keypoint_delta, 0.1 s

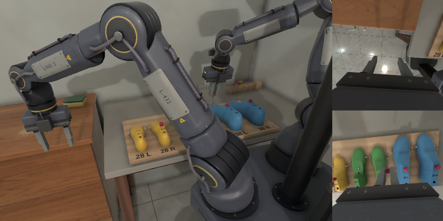R 193 341 755, -5 98 20, 96 0 28, 13. L -346 369 465, 0 100 0, 96 0 28, 60. Base. Camera 499, -2 49 87, 100 3 0

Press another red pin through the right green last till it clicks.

R476501469511499502486499495 L500500500 B500500500
